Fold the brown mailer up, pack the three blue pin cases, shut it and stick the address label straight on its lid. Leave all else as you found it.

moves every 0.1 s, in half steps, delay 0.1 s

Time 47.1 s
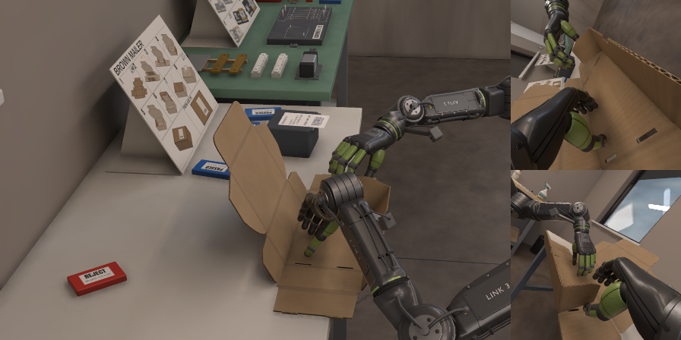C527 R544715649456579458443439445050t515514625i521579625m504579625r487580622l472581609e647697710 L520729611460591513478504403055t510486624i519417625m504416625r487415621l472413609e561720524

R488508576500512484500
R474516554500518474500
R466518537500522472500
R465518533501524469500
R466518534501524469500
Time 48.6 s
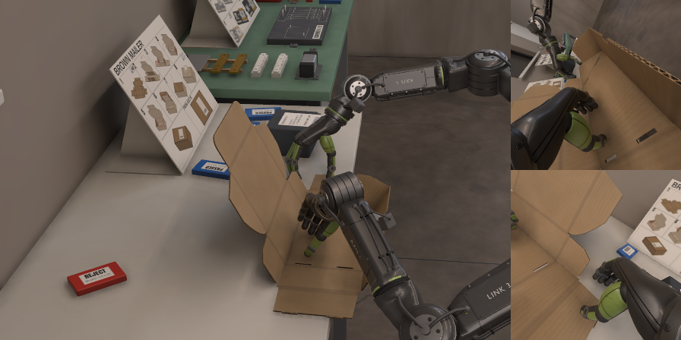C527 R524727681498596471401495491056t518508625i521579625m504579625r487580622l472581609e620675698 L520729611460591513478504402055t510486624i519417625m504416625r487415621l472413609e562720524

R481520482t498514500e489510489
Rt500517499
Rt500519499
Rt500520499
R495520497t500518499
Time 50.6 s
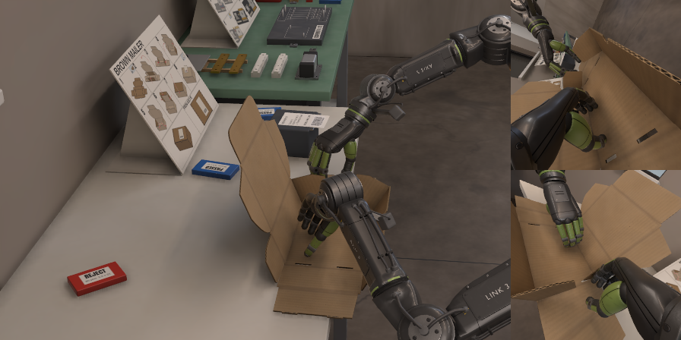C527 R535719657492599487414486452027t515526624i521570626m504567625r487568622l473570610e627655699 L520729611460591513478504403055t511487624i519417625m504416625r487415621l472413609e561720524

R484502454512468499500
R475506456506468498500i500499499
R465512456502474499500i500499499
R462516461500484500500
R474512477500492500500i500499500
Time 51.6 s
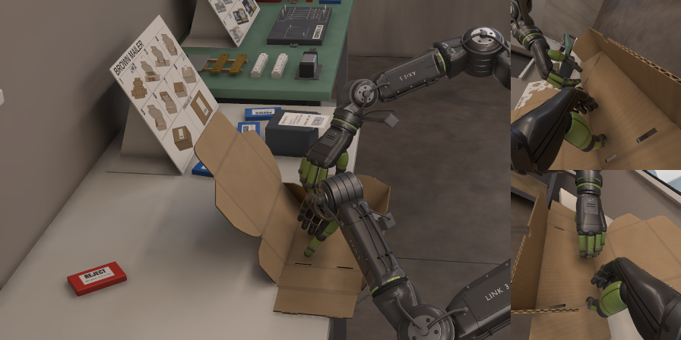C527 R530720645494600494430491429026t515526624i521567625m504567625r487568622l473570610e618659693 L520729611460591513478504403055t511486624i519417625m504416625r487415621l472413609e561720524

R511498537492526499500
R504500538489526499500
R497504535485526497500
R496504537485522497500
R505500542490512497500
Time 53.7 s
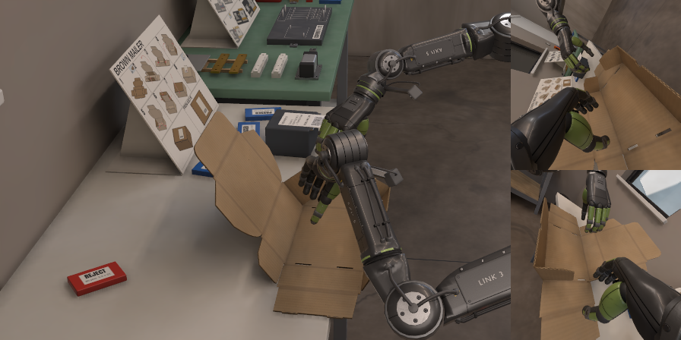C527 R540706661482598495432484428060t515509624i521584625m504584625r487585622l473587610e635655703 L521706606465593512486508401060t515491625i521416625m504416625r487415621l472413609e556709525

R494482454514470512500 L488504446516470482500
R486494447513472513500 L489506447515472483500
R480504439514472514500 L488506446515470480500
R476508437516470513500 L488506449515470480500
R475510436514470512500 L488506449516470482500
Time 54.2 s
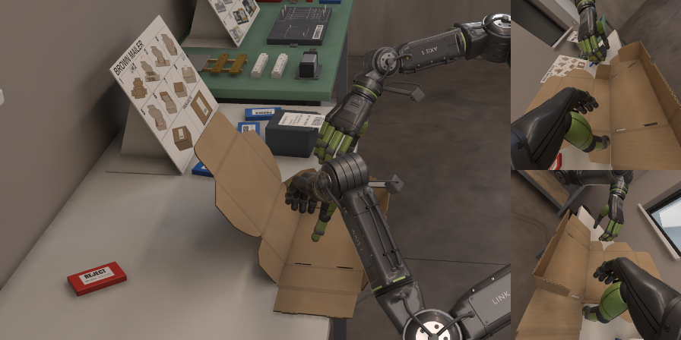C527 R537703649470596502456489411060t515509624i521584625m504584625r487585622l473587610e628655699 L518706592477596519517523404060t515491625i521416625m504416625r487415621l472413609e561714513

R474514439513472513500 L488506449515472483500
R476542450511478511500 L489504447514472482500
R478568466509484508500 L489504447514470482500
R484586487504492505500 L489506450515470483500e527518473
R490590497 L489506450516470482500
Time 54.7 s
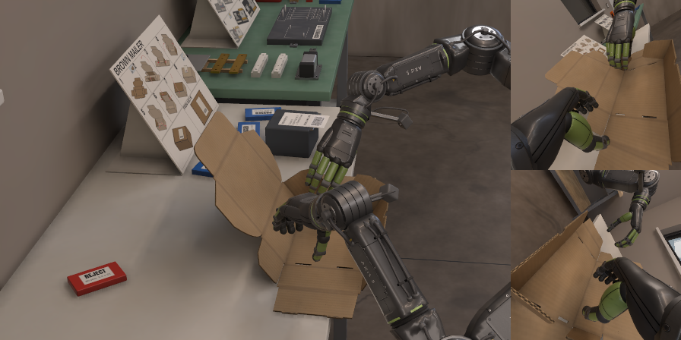C527 R529712634461592506479497402060t515509624i521584625m504584625r487585622l473587610e616660691 L514708578488595528547530417060t515491625i521416625m504416625r487415621l472413609e568718502

R497568502 L488506459515472480500
R501544502 L486508466514472482500
R502530503500500500500 L482512484515470483500
R504530502 L480514501516470482500
R502530503 L475518510515472480500
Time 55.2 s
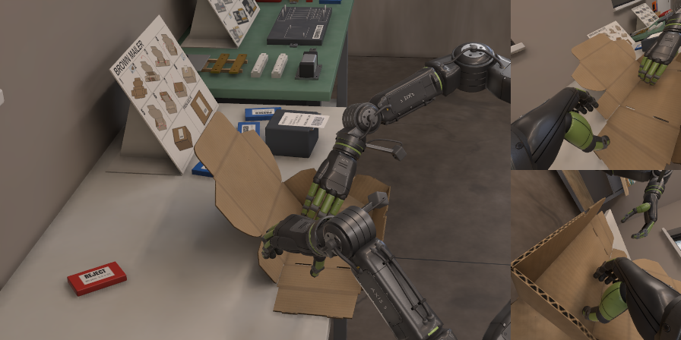C527 R527727634459591505480496402060t514509624i520584625m504584625r487585622l473587610e613668691 L510711568495592539573530439060t515491625i521416625m504416625r487415621l472413609e574722497

R501530504t502501501 L472518510514470482500
Rt503502501i502502501 L473520511514470482500
Rt504502501i503502501 L474520513516470482500
L473520514516470482500
Rt505502501i503503501 L473520511515470480500
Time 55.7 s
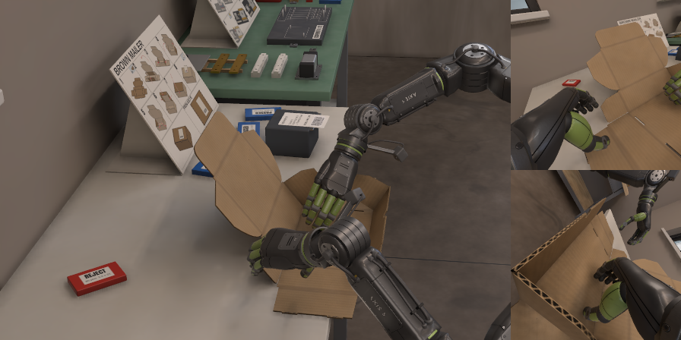C527 R527727633458591505480496402060t513508624i519583625m504584625r487585622l473587610e613668691 L504716571498586552591523466060t515491625i521416625m504416625r487415621l472413609e574727502

Ri504503500 L475518510514472482500
L475518510514472482500
Rt505502500 L473520511516470482500
Rt505502500 L475518510515472483500
Ri503503501 L483512508507482489500
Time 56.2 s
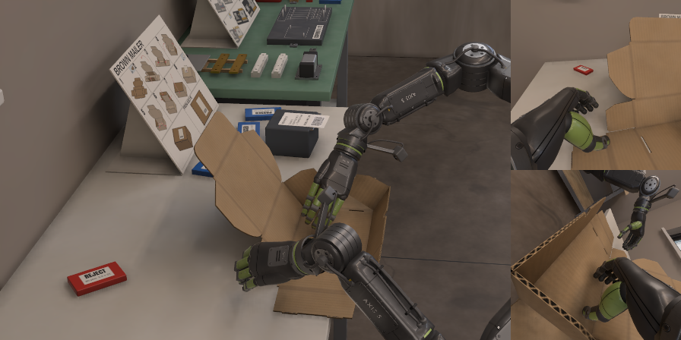C527 R527727633458591506479497402060t514509625i521584625m504584625r487585622l473587610e613668690 L497721574496577563600508495060t515491625i521416625m504416625r487415621l472413609e574731508

L494504505502494496500
Ri503503501 L498500501
Rt505502500
hold
hold
Rt506503501i504504501 L496502501
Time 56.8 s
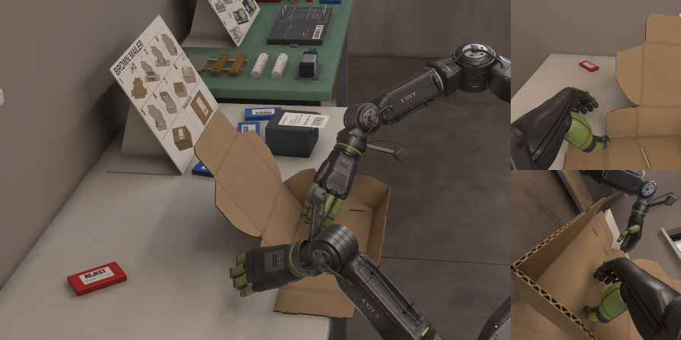C527 R527727634458591505480496402060t514509624i521584625m504584625r487585622l473587610e613668691 L495722575495575566600504503060t515491625i521416625m504416625r487415621l472413609e574732511

hold
hold
hold
Ri503504500 L500504526498500494500
L500510548497500487500
L502510557496500485500
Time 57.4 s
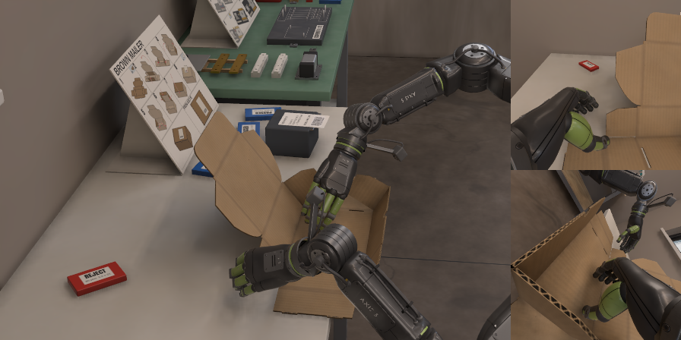C527 R527727634458591505480496402060t515509625i521584626m504584625r487585622l473587610e613668691 L495723577496576565600502503060t515491625i521416625m504416625r487415621l472413609e573732512

L503508556499500488500
L506506556499500493500
Ri502504500 L509504557
Rt506502500 L517500553
L522498547500500503500
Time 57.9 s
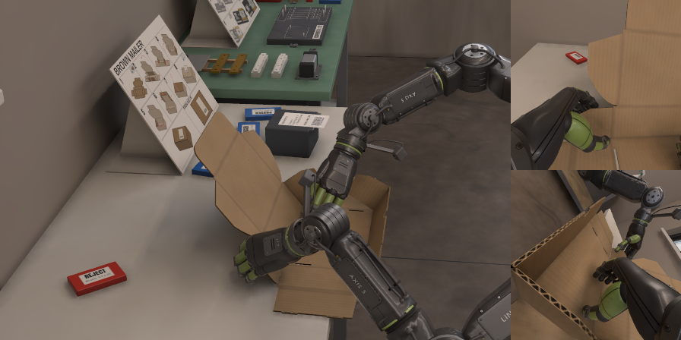C527 R527727634458591505480496402059t515510625i521584626m504584625r487585622l473587610e613668691 L497724590503577564600493503060t515491625i521416625m504416625r487415621l472413609e569731523

Rt506501500 L527498535502500509500
L531498524504500518500
L528500516505500526500
R504532502 L520504512506502531500i501500500
L516504508506502533500l501500500
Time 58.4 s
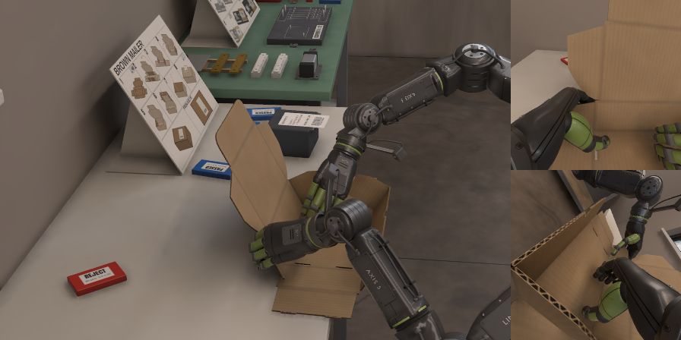C527 R527727634458591505480496402060t515509624i521583625m504584625r487585622l473587610e613668691 L504724599493575566600506505060t515491625i520416625m504416625r487415621l472413609e574736524

L515504506504502535500
L513504507504502535500l501501500
Rt506503500 L513504507505502532500i501500501
L509502508503502520500
L503502508
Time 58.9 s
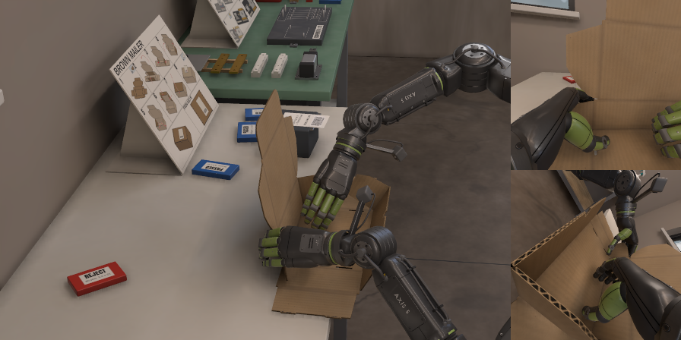C527 R527727634458591505480496402060t515509624i521584625m504584625r487585622l473587610e613668691 L507724599472565570594535505060t515491625i520415625m504416625r487415621l473413609e586745519

L501512507i502501500
Rt506503501i503505501 L501524507i502502500
L499530506498500501500
L498536504i500501500
Ri503504500 L497536505t496502500i499500500
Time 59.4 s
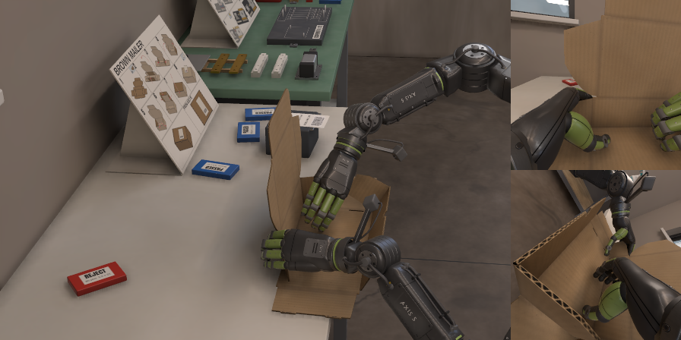C527 R527727634458591505480496402059t515510624i521585626m504584625r487585622l473587610e613668691 L508726600469563571592539505059t517490624i522416626m504416625r487415621l473414609e589746518

Rt506501500 Lt493504500r500501500l500500501
Lt491505500
Lt490506500
Lt488507500l501502500
R503524500t507494500i504510499m500506500r500506500l500504499 Lt487508499l501503500
R502488499t507480500i504524498m500518500r500517500l500512495 L495530507499500496500t486508499l500501500
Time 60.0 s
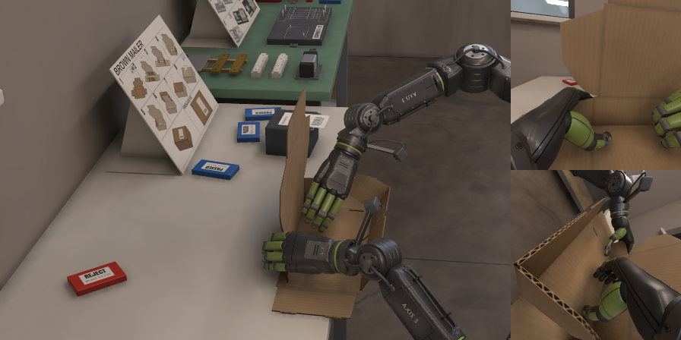C527 R527727634458591505480496402059t515510624i521585626m504584625r487585622l473587610e613669691 L508727599469563571592539505056t521487624i521416626m504416625r488415621l473414610e589746518

R503446498t508475498i505529495m500520500r500520500l499515494 L495530507498500494500t485509499l499498499
R502406499t502480496i500514496m500514500l499512494 L498532507498500494500t483509499l499497499
R510396503t495494498i497499500l500505497 L499532506499500493500t482509499
R523414523494504499500t494500500i497496501l500502499 L498532507498500491500t481509498
R537440547486510498500t496503501l500500501 Lt480510498
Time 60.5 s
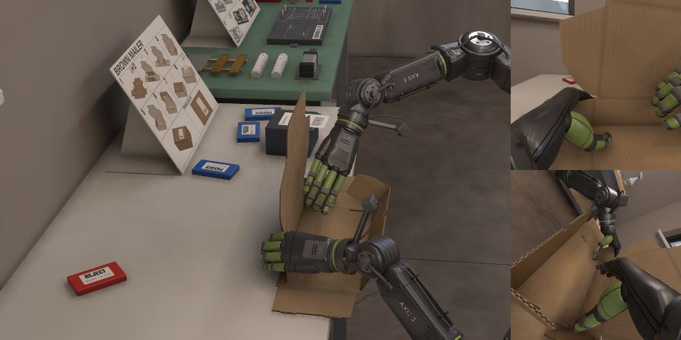C527 R528711634460591505480497402096t520485622i523607624m504606626r487606622l472603603e615660690 L508727599471564571593537505057t520488624i521416626m504416625r488415621l472412609e588746518

R546472571480514498500 L501534507498500494500t480510498r500499501
R551494584478516497500l500501500 L501534507497500492500t479510498
R552506589475516497500t499500500i500504499 Lt478510497
R551508590475518497500 L499534506t477511497l501501500
R551508590476518496500 Lt477511496r500501499
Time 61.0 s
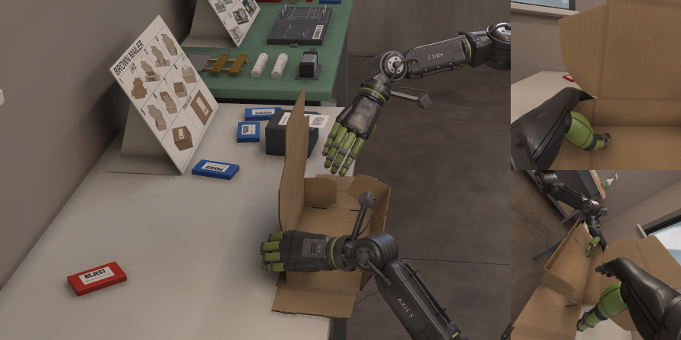C527 R542703651460592494468480407096t516488623i521603625m504606626r487606622l472604602e635662705 L507727599473566570594533506057t519488625i521416626m504416625r487414622l472412609e587745519

R551510587478516497500 Lt476512496l501501501
R552522582474516500500 Lt476512496
R552540579474518503500 Lt476512495
R550556573474518505500 Lt475512495l500499500
R548564567474518505500 Lt475513495
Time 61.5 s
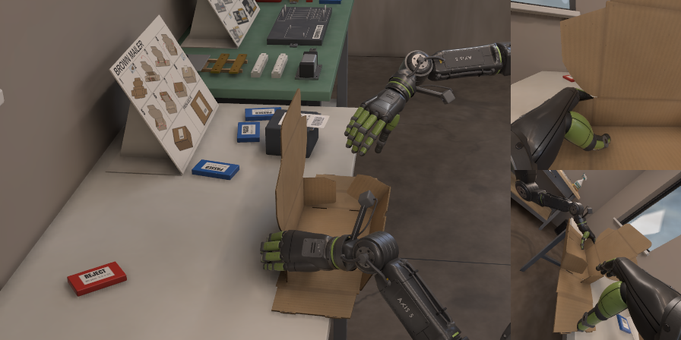C527 R557708674458588479454459421096t515488623i522606624m504606626r487606622l472605602e659674715 L507727600472565570594533506058t518489624i521416626m504416625r488416621l473412610e587745520

R545568564472518507500 Lt476512495l500501500
R545570564473520508500
R543574558476518509500 Lt477511495
R536580548476514511500 Lt476511495l500499499
R517592528478508515500 Lt478511495
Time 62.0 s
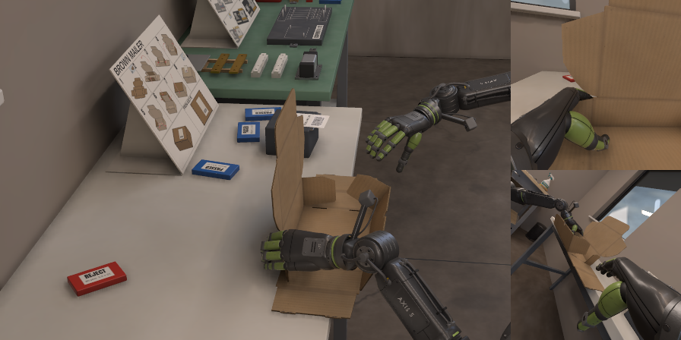C527 R570726691446577466446438443096t515488623i522606624m504606626r487606622l472605602e678686715 L508726600472565571594533506058t516489624i521416626m504416625r488415621l472413610e587745520

R497594500482502516500 Lt481511496r500499500l501501499
R484570457487500513500e466540496 Lt482511496
R480538429493500508500 Lt484511496
R485514446
Lt487511497
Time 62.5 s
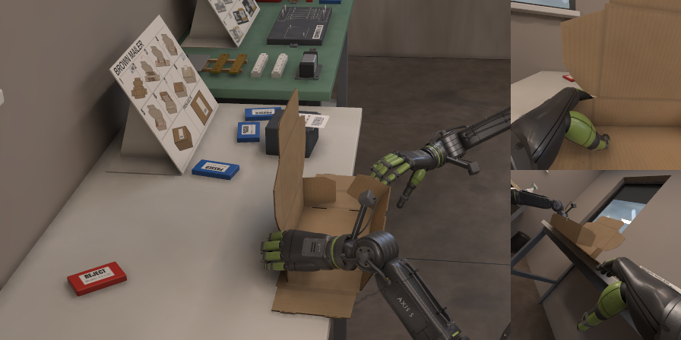C527 R570745687436564458453424456096t515487623i522606624m504605626r487606622l472605602e674696714 L507727600473566570594533506058t517489624i521416626m504416625r487415621l473414608e587745519

R496500498 Lt486510497l500500501
Rr501501499 Lt488511497r500501500
hold
R494494499 Lt490511498
R490466500m499501499 Lt491511498
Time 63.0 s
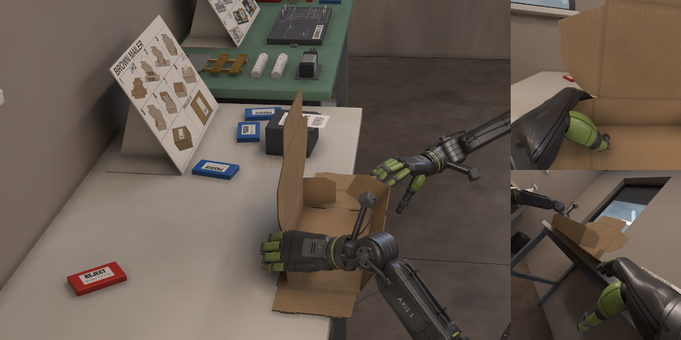C527 R570745684435564458454423456096t515488623i522606624m504606626r487606622l472605602e674697714 L507727599472566570594533506059t519490622i521416626m504416625r487415621l472413609e587745519

R484436500500500497500 L499534506499502493500t491510498
R481424492499504493500 Lt490511498r500500501
R478422482497510490500
R479424471496516488500m499502500 L501532507499504496500t490510499
R479428461496518485500
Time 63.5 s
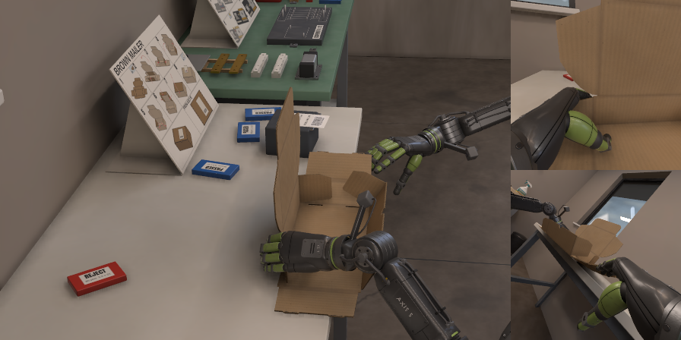C527 R567732683437566459450425457096t515488623i522606624m504605625r488607621l472605602e676690715 L507727599473567569595532506060t521491621i521416626m504416625r488415622l473413609e586745519

R482434448493522485500m500503500 L502532506501502494500
R486442440492524486500 Lr500500499
R486448434493526488500m500504500
R484454434493528491500
R484466434491532492500m500504499 Lt489510499
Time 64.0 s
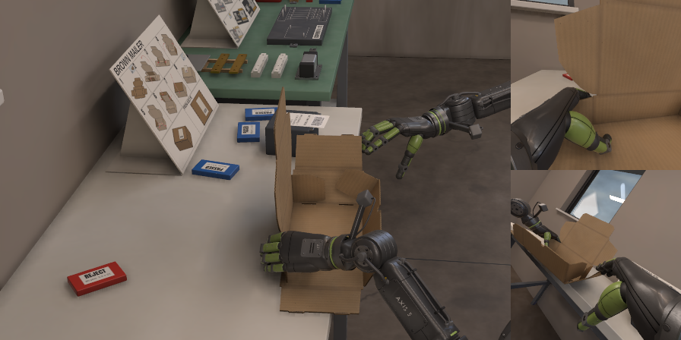C527 R563713669438572468432431475096t515488623i522606624m504605626r488607621l472605602e678683715 L507727599474567569595531505060t521491621i521416626m504416625r488415622l473414609e586745519

R483478437492532493500
R482484435491532495500m501505499
R479486438492532496500 Lt489509499
R478494446494530499500 Ll500499500
R475502456498526501500m501500500 Lt488509499
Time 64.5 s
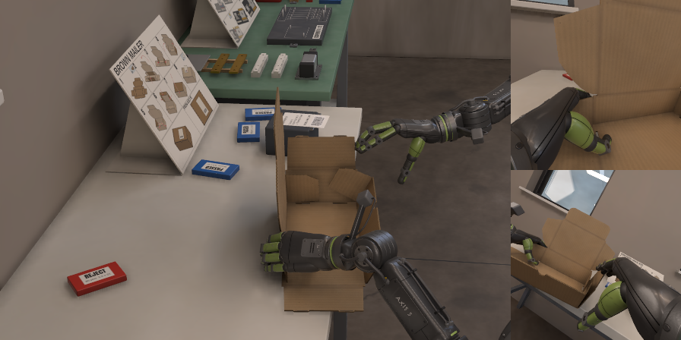C527 R559706651435573480425434503096t515488623i522606624m504608625r488607621l472605602e662685715 L507727599474567569595531505061t520492621i521416626m504416625r488415621l473414609e586745519

R476506463500522503500m500497500
R476506466501518502500
R470506472505510493500 Lt487509499
R463506479510500487500e445480479 Ll500501500
R456504486512494483500
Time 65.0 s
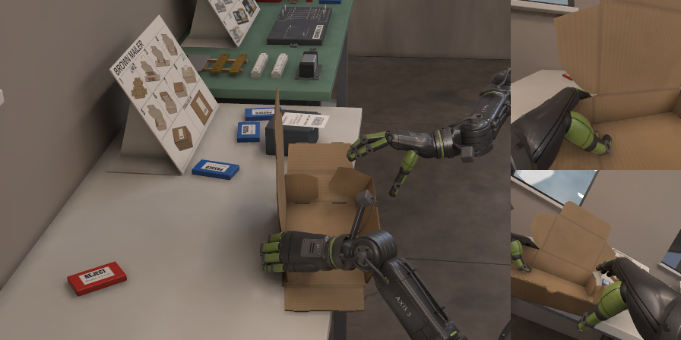C527 R553707642432573492427434516096t515488623i522606624m504607625r488607621l472605602e640691709 L507727599474567569595531505061t520492621i521416626m504416625r488415621l472412609e586745519

R457502491511492481500 Lt486508499
R473502495506494488500
hold
Lr500501501
Lt485508499
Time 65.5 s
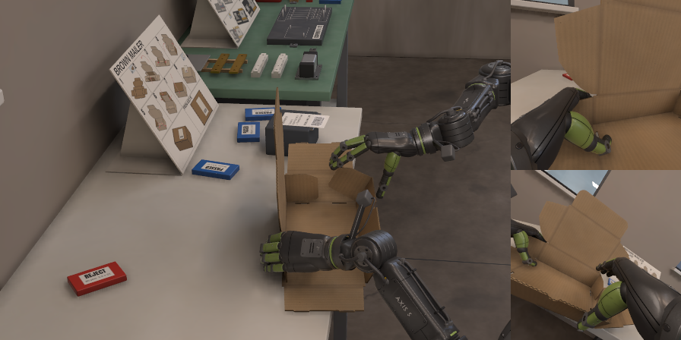C527 R545708639442581495419442508096t515488623i522606624m504607625r488607621l472605602e633685706 L507727599474567569595531505061t520492621i521416626m504416625r488415621l472413609e586745519

hold
hold
R518492532497486505500
R536484566493472513500 Lr500500499
R543482586491468515500 Lt484508498
R536486591494466512500 Lr500499499
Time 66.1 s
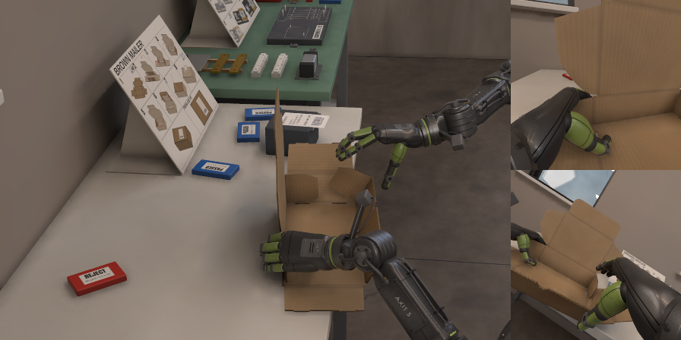C527 R550706648438577485422437499096t515488623i522606624m504607625r488607621l472605602e646685712 L507727600474567570595531505061t519492621i521416626m504416625r488416622l472413609e586745520

R521496591499470508500
R508504591502474506500 Lt485508499
R500504581502478506500
R499500570502484506500 Lt484508499
R498500562502486503500e505452496 Lr500500501
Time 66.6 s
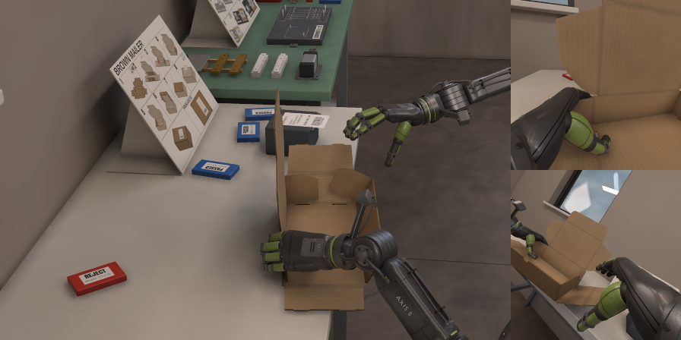C527 R555705671438572469430431480096t515488623i522606624m504607625r488607621l472605602e671677716 L508727600474567570595531505061t518492621i521416626m504416625r488415621l472413609e586745519

R497506561503484500500e498470497
R492520570506480501500e486486498 Ll501499500
R486532585508478501500e467506500
R476552583508480501500e452520500
R468570569509482498500e433526496 Lt484508498
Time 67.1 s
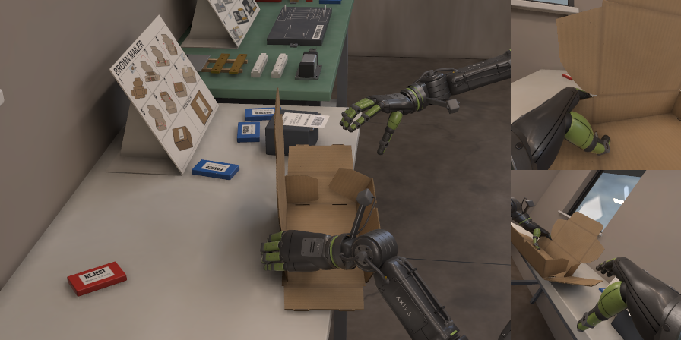C527 R555709691442573463436431465096t515488623i522606624m504607625r488607621l472605602e669671715 L508727600475567570595531505061t518492622i521416626m504416625r488415622l473412609e586745520

R462576523507488499500e434530494
R460576478504494499500 Ll499500500
R473540453 Lr500501499
R488500446497500500500
R494466451496502501500 Ll500501500
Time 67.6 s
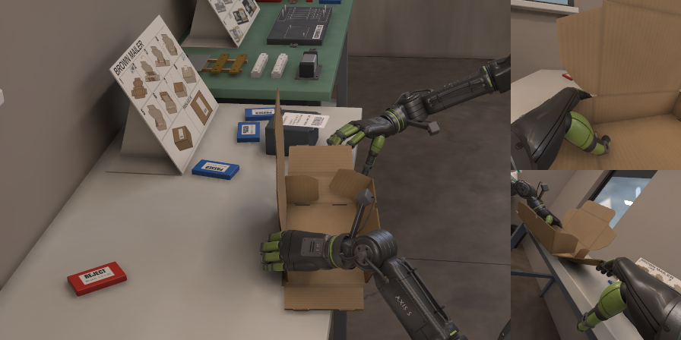C527 R547726692446574461439433457096t515488623i522606624m504607625r488607621l472605602e654678714 L507727600475567570595531505061t518492621i521416626m504416625r488415622l472412609e586745519

R495456458493504501500
R497452457493506498500 Lt484508498r500499500
R500456452493510495500 Ll500501499
R501460446493514495500 Lt483508498
R502466445493518495500i500501500 Ll501500500
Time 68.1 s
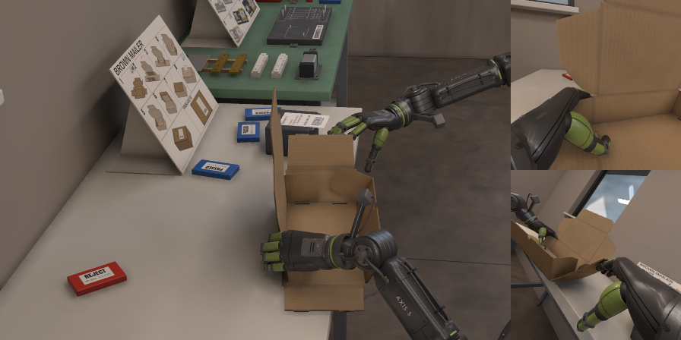C527 R547714678444573460436432466096t515488623i521605624m504607625r488607621l472605602e658674715 L507727600475567570595531505061t518492621i521416626m504416625r488415621l472414609e586745520

R503472439493522495500 Lr500500501
R505478435492528493500
R506484437492530493500i500502499 Ll500501500
R504484438493530495500i500503499
R496490447494528499500
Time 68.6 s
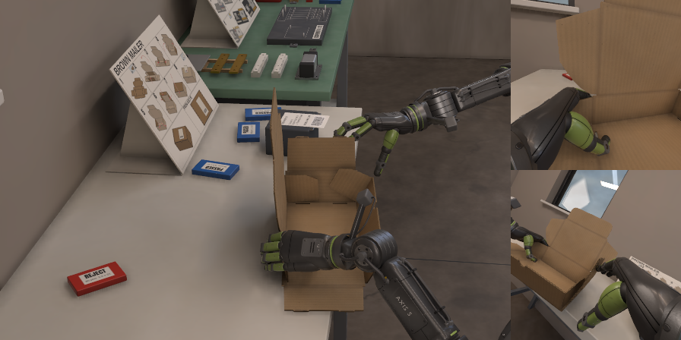C527 R549707661440574469426434487096t515488623i520603625m504607625r488607621l472605602e662681715 L508727600475567570595531505061t517492621i521416626m504416625r488415622l473414609e586745520

R488498456497524502500i501504498 Ll500501500
R482504458500522503500i501503499
R479504461501520502500 Ll501501501
R473504465505512496500e445506485 Lt482508498
R465506472510500490500i502502499e442478485 Lr500501499l500499500
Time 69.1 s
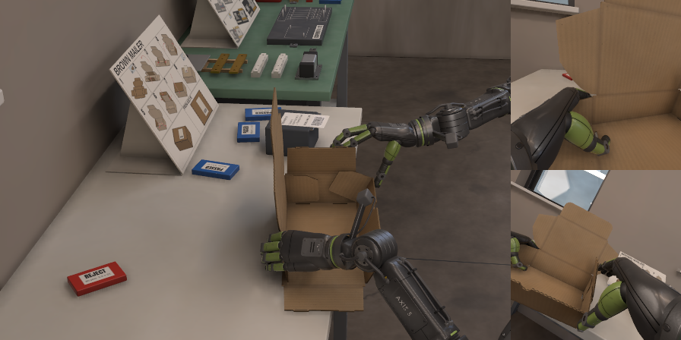C527 R546707650434572481426433505096t515488623i520607624m504607625r488607621l472605602e652693712 L508727600475567570595531505061t517492621i521416626m504416625r488415622l473415609e586745520

R459506477513492484500i502500500e446466487 Ll499498500
R458506479516490482500
R470504488511492489500t501502501i502501500 Ll499498500
R486502496
Lt482507498l500498499
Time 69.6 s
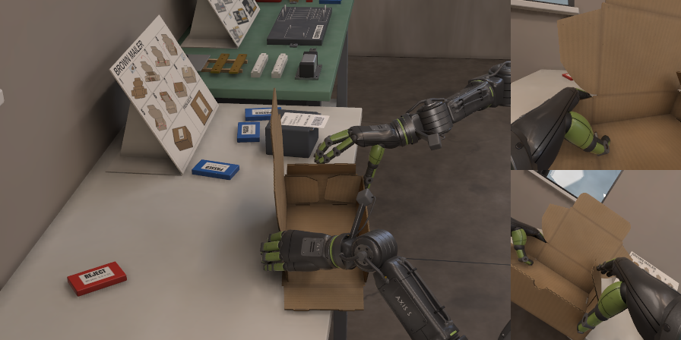C527 R538708646443581486419442495096t515486622i521606624m504607625r488607621l472605602e639687709 L508727600474567570595531505061t517492621i521416626m504416625r488416621l472412609e586745520

R496502498t501503501
R495504497500498497500 Lr500499501
R485514491504490489500t501503501i502499500 Ll501502500
R477522487509482480500t501503501
R474522487512482473500
